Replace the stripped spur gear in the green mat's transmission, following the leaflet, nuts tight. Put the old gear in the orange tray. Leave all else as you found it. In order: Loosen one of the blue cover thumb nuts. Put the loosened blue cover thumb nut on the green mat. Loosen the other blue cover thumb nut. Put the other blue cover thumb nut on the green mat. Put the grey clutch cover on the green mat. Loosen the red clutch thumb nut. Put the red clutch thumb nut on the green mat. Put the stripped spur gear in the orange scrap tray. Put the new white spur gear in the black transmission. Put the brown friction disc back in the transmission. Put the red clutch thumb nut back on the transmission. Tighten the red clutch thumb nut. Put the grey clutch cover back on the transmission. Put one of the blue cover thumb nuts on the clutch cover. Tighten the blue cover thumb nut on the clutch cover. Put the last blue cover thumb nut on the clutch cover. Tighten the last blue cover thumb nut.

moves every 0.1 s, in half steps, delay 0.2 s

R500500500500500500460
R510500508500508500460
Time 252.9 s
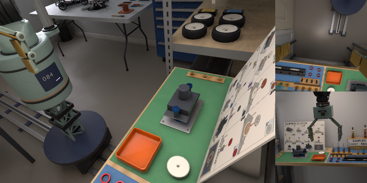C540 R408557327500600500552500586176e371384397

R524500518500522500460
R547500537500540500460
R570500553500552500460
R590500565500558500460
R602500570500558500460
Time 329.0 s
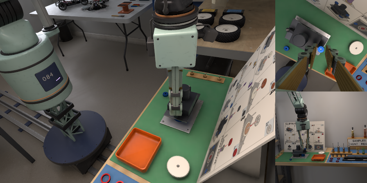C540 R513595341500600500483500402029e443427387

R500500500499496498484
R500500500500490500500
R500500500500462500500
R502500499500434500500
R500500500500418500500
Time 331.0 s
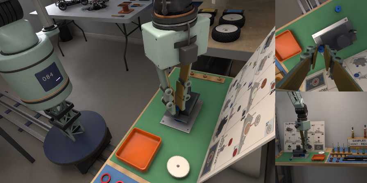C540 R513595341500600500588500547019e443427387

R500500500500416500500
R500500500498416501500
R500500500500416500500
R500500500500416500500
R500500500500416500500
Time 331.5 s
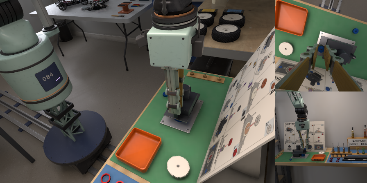C540 R513595341500600500531500595019e443427387

R500500500498416501500
R500500500498416501500
R500500500500416500500
R500500500500416500500
R500500500500416500500
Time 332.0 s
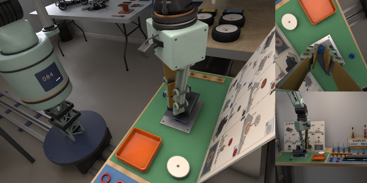C540 R513595341500600500457500590019e443427387

R500500500498416501500
R500500500500416500500
R500500500500416500500
R500500500500416500500
R500500500500416500500
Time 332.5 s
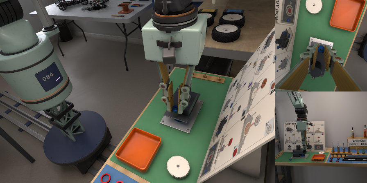C540 R513595341500600500406500535019e443427387

R500500500500416500500
R500500500499416498500
R500500500499422498510
R500500500500448500509
R500500500500476500500
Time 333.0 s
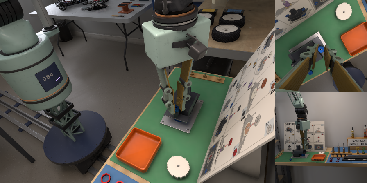C540 R513595341500600500408500460019e443427387

hold
hold
hold
hold
hold
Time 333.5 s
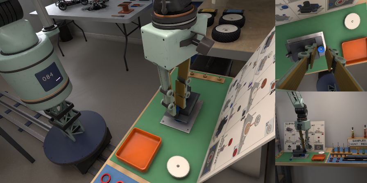C540 R513595341500600500421500439029e443426387

R500500500500532500500
R500500500500564500500
R500500500500580500500
R500500500500582500500
R500500500500582500500
R500500500500580500500
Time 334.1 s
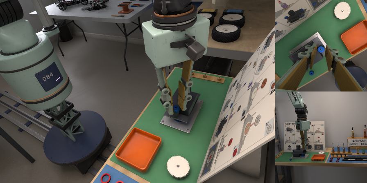C540 R513595341500600500402500479029e443426387

R502500499500580500500
R502500499500580500500
R500500500500580500500
R498500501500580500500
R500500500500580500500
